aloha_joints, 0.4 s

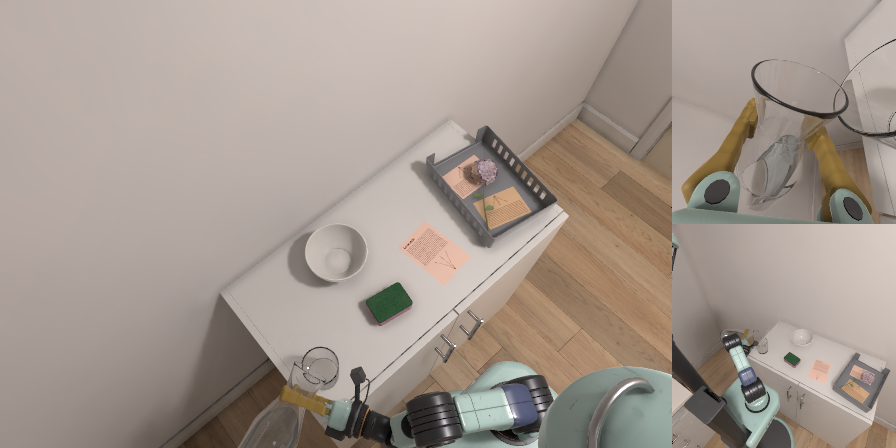R joints -62 49 129 33 -85 74, 360 306 929, 87 48 -5, 8 -25 -97, 53. Torso joints 661. Camera 137 300 1965, 39 -26 -88, -64 -77 -6
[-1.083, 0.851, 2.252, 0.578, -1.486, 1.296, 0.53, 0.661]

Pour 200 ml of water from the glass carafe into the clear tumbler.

[-1.063, 0.873, 2.268, 0.547, -1.552, 1.477, 0.43, 0.661]
